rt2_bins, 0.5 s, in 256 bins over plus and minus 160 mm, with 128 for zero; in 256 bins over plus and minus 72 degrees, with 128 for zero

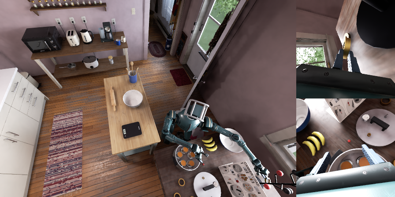R 443 117 230, 11 61 -79, 98 -18 0, 90. L 486 871 44, 56 68 -47, -31 -36 -88, 14. Base. Camera 744 -439 1565, -55 -6 -83, -18 98 4

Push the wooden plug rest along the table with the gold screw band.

0 128 128 128 128 128 128 47 137 127 133 129 127 130 238 128 128 128
